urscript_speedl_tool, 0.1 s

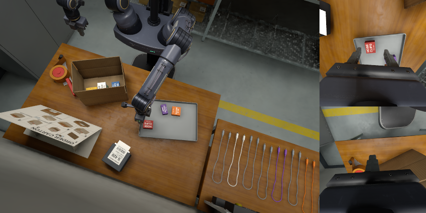R -406 915 765, 0 100 0, 95 0 -30, 0. L -36 992 283, 0 100 0, 26 0 97, 68. Base. Camera 1937, 6 94 33, 100 -6 0

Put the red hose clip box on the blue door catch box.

speedl(in_tool([0.000, 0.000, 0.000, 0.00, 0.00, 0.00]), a=5) # right
rq_move(255) # right
speedl(in_tool([-0.084, -0.023, 0.178, 0.01, 0.01, -0.63]), a=5) # left
rq_move(97) # left
set_base([0.000, 0.000, 0.00])
